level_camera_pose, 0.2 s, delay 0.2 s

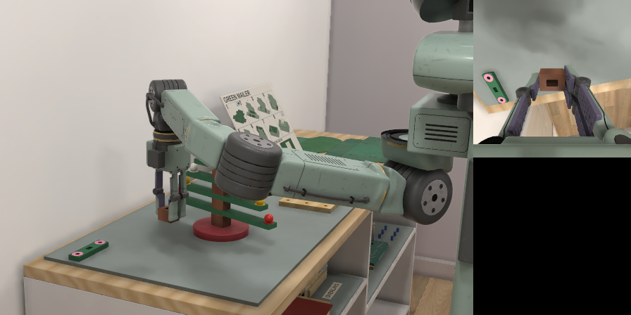R -139 455 1394, 0 100 0, 78 0 -62, 37. Base. Camera 585, 0 24 97, 100 -2 0
R465614599500600500578500438037 B500500500

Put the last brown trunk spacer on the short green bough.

R473597614500600500577500436028
